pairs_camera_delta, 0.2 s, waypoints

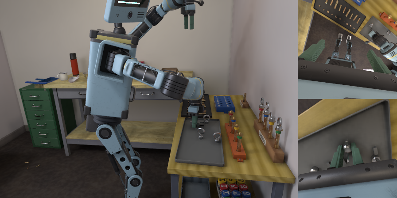R 257 143 1236, 6 95 31, 40 -31 86, 21. L 239 -431 1324, 6 95 32, 10 31 -95, 110. Base. Camera 558, -6 -95 -31

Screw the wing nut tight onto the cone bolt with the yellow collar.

R: position x=+2 y=-17 z=-11 grip=-21 | L: position x=+0 y=+0 z=+0 | base forward=+0 left=+0 turn_left=+0.0
